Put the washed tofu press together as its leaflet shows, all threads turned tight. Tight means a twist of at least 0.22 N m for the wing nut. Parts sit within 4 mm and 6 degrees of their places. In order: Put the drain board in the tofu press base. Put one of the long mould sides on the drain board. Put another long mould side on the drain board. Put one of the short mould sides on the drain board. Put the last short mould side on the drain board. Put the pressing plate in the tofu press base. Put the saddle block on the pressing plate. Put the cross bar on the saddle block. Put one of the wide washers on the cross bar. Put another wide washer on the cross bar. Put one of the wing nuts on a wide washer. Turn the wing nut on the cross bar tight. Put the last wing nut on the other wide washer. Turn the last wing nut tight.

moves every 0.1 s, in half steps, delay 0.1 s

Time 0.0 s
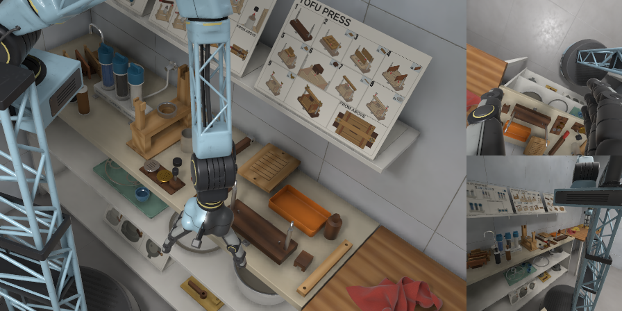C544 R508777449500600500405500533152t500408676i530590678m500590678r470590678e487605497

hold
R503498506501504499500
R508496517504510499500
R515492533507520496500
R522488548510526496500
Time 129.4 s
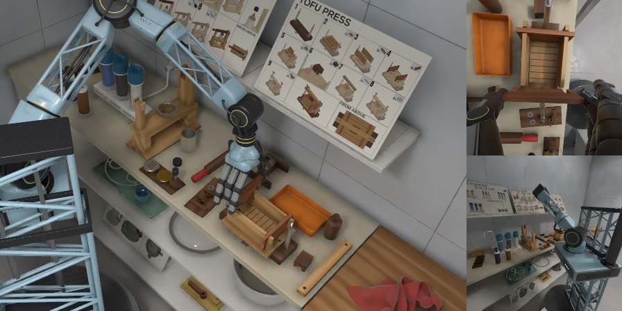C544 R539816535510598486433496426134t500419677i530599675m500577679r470600675e438699593

hold
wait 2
R500504500501500499500
R500508500503502497500
R500514500503502497500
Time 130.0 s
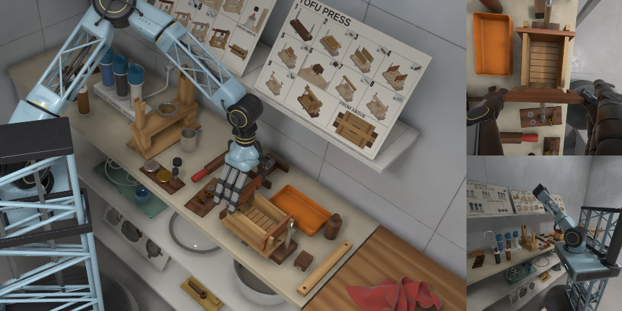C544 R539816535511598486433497426134t500419677i530599675m500577679r470600675e438699593

R500516500503500497500
R500522500
R499526499e510514507
R500534500e513520510
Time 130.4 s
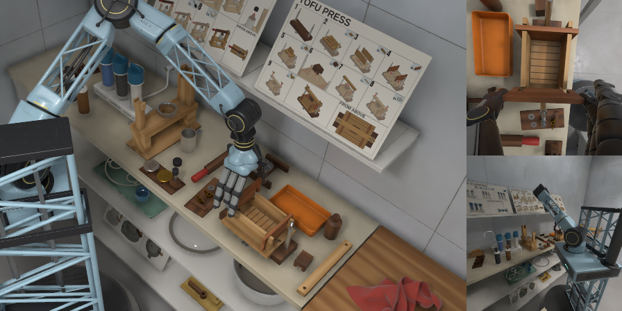C544 R539820535512598488432499426134t500419677i530599675m500577679r470600675e439699593

R500538500
R500540500
R499540499
R499540501
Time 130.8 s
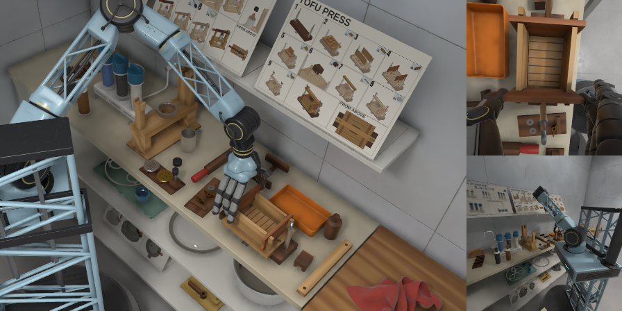C544 R539828535512598488432499426134t500419677i530599675m500577679r470600675e442703594

R500534500
R499520499
hold
hold
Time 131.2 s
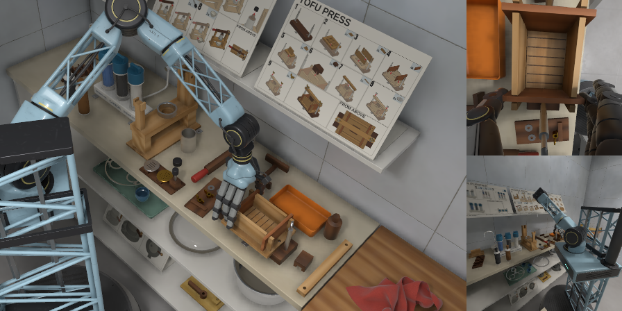C544 R539833535512598488432499426134t500419677i530599675m500577679r470600675e445706594

hold
R500502500t500510502m500481502
Rt500503501m500494501
Rt500499500m500501500
hold
Rt500499500
Rm500500501
Rt500497501m500502501
Rt500493501i500508495m500509500r500508495
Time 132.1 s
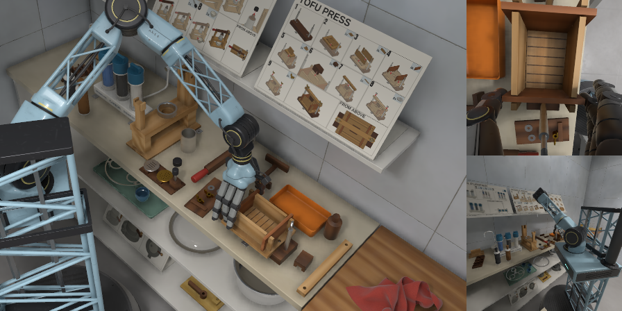C544 R539834535512598488432499426139t500416676i530599675m500579679r470600675e445706594

Rt500492500i500514491r500514491
Rt500494499i500519487r500515490
R500496500t500496499i500515489r500515489
R500478500t500498499i500512491r500512490
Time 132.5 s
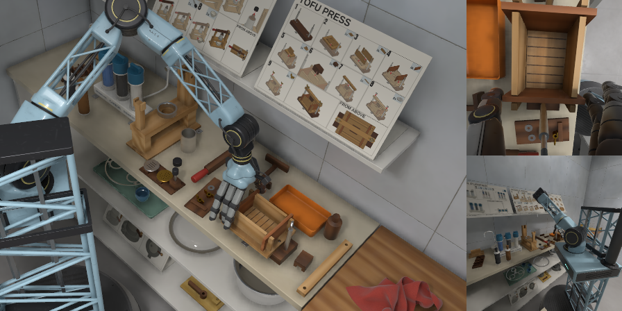C544 R539834535512598488432499426152t500408676i530614665m500588678r470613666e445706594

R500458500t500501500i500508494r500509493
R499444499t500503500i500505496r500506495
R499446499
R500466500i500501499
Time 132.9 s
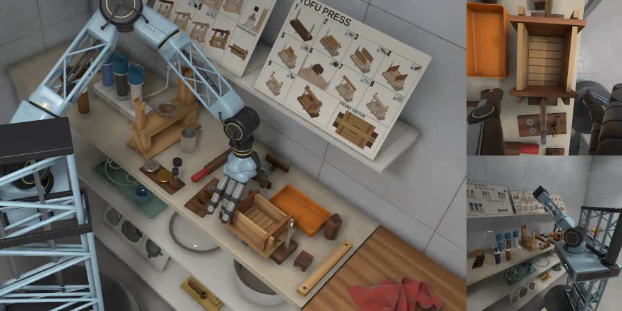C544 R539825535513598488432500427152t500409676i530624658m500588678r470624658e442702593

hold
hold
hold
Ri500502498
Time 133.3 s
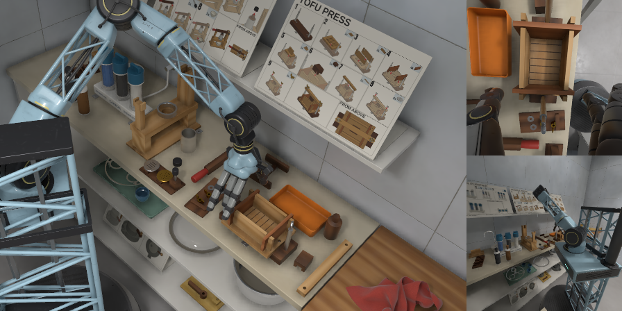C544 R539823535512598488432499426152t500409676i530623658m500588678r470625657e440701593

Ri500500499r500499501
Ri500494505m500501500r500491508
Rt500499500i500485511m500502500r500479515
Rt500498500i500478514r500474517
Ri500481511m500501500r500479513
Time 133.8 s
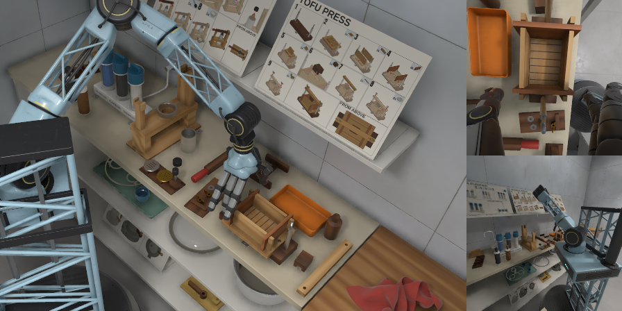C544 R539823535512598488432499426152t500409676i530615666m500589678r470617663e440701593

Ri500490505r500483508
Ri500499499
Ri500504497
Ri500504497
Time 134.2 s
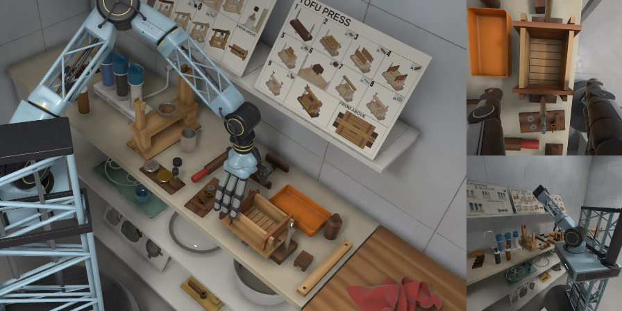C544 R539823535512598488432499426152t500407676i530590680m500590678r470593677e440701593

R489496506499496501500t500504500i500497498m500497500r500496500
R469488514500488503500t500507500i500494498m500493500r500493500
R443478525499480504500t500510500i500491497m500490500r500490500
R420470533497472506500t500511500i500494497m500490500r500490500
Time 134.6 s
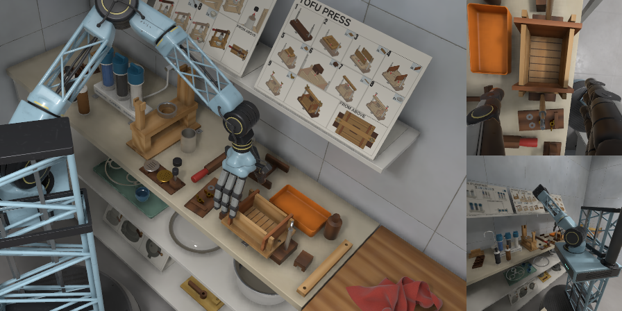C544 R536822537512599488435499424152t500411676i530585681m500587678r470587678e438699593

R408466543497466508500t500510500i500494499m500490500r500490500
R402464546496464510500t500508500i500492500m500489500r500490500
R402464543496464510500t500507500i500490500m500489500r500489500
R402464546494464508500t500506500i500489500m500489500r500489500
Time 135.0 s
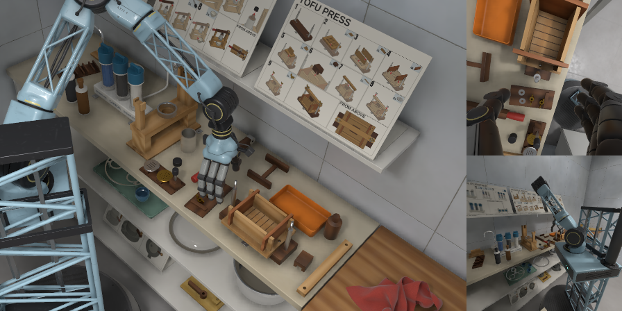C544 R519815544511599489453495412128t500423677i530576678m500574679r470574678e421687592

R403464544494466508500t500506500i500489500m500489500r500489500e398458488
R410468543494468508500t500507499i500489500m500489500r500489500
R413470543494470508500t500507499i500489500m500489500r500488500e408462475
R416472543494470508500t500508499i500489500m500489500r500488500e416448445
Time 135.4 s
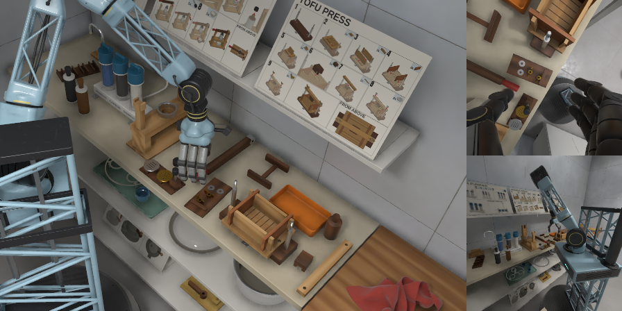C544 R500808553509599487476490403107t500429677i530563678m500561678r470561678e400677589

R415472544493470507500t500509500i500489500m500489500r500488500e424438414
R416474546494470506500t500510500i500488500m500489500r500489500e434436396
R416474549494470506500t500510500i500488500m500488500r500488500e444440389
R416476552493470504500t500511500i500488500m500488500r500488500e459448386
